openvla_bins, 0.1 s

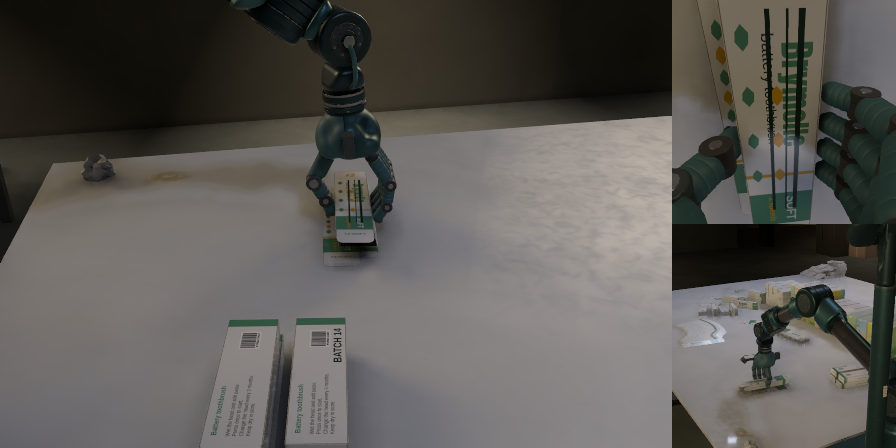R 28 -31 1004, 10 89 45, 99 -10 -3, 50, tips 0 -36 144, 35 32 147, 12 32 147, -12 32 147, -35 32 147. Camera 469, -2 -89 -46

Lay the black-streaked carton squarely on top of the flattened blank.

128 129 129 128 128 128 71 128 128 128 128 128 128 128 128 128 128 128 128 128 128 128
